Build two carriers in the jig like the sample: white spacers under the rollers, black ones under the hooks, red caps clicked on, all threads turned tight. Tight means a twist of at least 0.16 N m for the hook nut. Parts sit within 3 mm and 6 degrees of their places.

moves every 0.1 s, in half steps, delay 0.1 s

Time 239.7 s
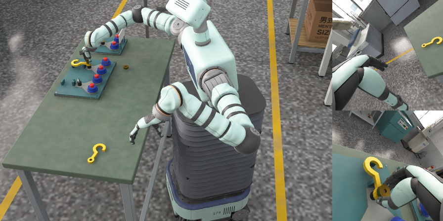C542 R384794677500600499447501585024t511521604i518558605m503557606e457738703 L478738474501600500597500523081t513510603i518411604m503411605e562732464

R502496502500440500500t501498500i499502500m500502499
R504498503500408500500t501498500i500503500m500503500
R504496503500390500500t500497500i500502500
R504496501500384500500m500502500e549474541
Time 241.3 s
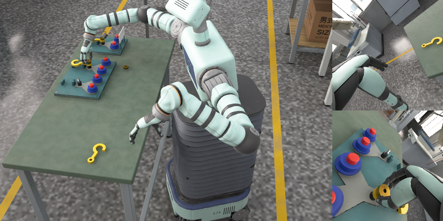C542 R384794677500600500446500416022t512522604i518557605m503556605e465743710 L478738474501600500597500523081t513510603i518411604m503411605e562732464

R502496500500594500500
R502496498500600500500
R503498496500598500500
R502498498500600500500
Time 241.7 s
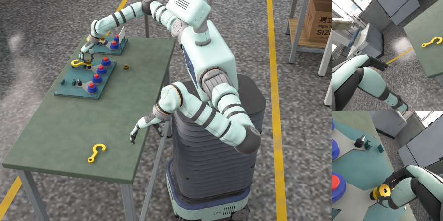C542 R385794677501600500405501469021t510522604i518557605m503555605e471734715 L478738474501600500597500523081t513510603i518411604m503411605e562732464

R500496498500606500500t505512497
R500496498502614502500
R500498500502616502500
R498496500502608500500t503508498i499495499m500498499e439518441
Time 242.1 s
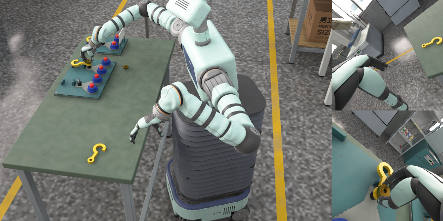C542 R385794677500600499413501549021t511522604i518557605m503555605e466735711 L478738474501600499597500523081t513510603i518411604m503411605e562732464

R498496500502584498500t500501500i500499500m500499500
R500496498502556498500t499500500i500501500m500501500
R502496500502528500500t500499500i500502500m500502500
Rt501499500i500502500m500502500
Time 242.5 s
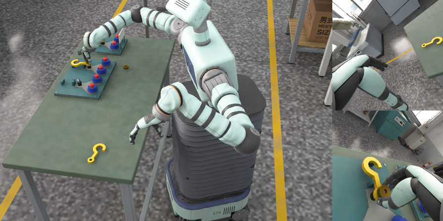C542 R384794677500600499451500587024t509520605i518558605m503556605e456737701 L478738474501600500597499523081t513510603i518411604m503411605e562732464

Rt501498500i500503500m500503500
Rt501496500i500503500m500504500
Rt500497500i500502500
R502498500500498498500t501498500m500503500
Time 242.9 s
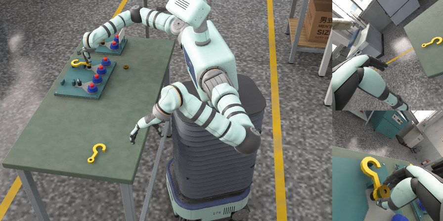C542 R384794677499600500453500588030t510517605i518561605m503560605e455737701 L478738474501600500597500523081t513510603i518411604m503411605e562732464

R502498500500480498500t502500500
R502496500500458500500m501501500
R504496501498428500500
R504498503498402500500t501500500
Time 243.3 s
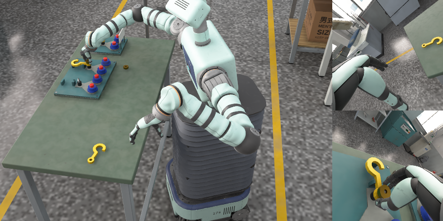C542 R384794676501600500434500575032t512517605i518561605m503562605e457737703 L478738474501600500597499523081t513510603i518411604m503411605e562732464

R504498503500390502500
R502496500498388502500
R502496500498392500500
R502496502498400502500
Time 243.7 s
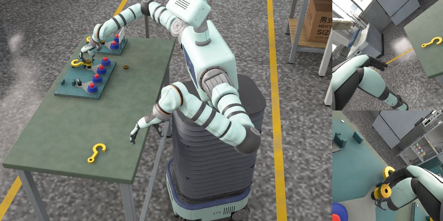C542 R385794676501600500400501502032t512517605i518561605m504562605e469734714 L478738474501600500597500523081t513510603i518411604m503411605e562732464

R499496504498402502500
R500494502498404500500
R500496502498402500500
R502498502500394502500
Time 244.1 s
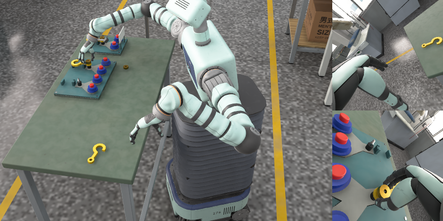C542 R384794677501600501425502434032t512517605i518561605m504562605e470736714 L478738474501600500597500523081t513510603i518411604m503411605e562732464

R502496498500396502500t500504500i500496500m500496500
R502496498498416500500t500505500i500495500m500495500
R502496498500442500500t500505500i500495500m500495500
R504496499502470500500t500505500i500499500m500495500
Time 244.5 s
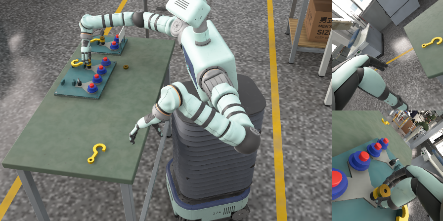C542 R384794677500600499484499401026t513520605i518558606m504558605e459746704 L478738474501600500597500523081t513510603i518411604m503411605e562732464

Rt500499500m500495500
Rt500503499i499497499m500499499
Rt501512497i499491498m500497498
Rt502519495i499488497m500496498
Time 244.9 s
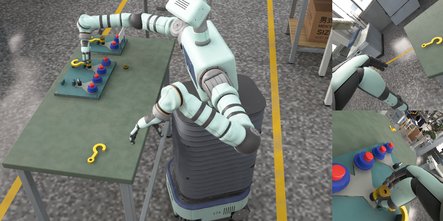C542 R385794677500600500492500400023t513521605i518557605m503556605e456746700 L478738474501600500597500523081t513510603i518411604m503411605e562732464

Rm500495498
Rt501517495
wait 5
R504496499500512500500
R504498499500524500500
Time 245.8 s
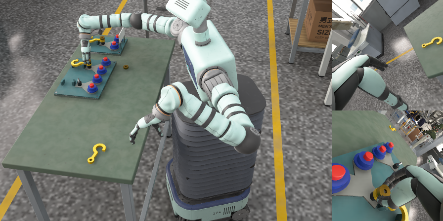C542 R385794677500600500492500400021t513522604i518557605m503556605e456746700 L478738474501600500597500523081t513510603i518411604m503411605e562732464

R502498500500532502500
R502500500500536502500
R502500500500536500500
R502500500500534500500t504517495i500488497
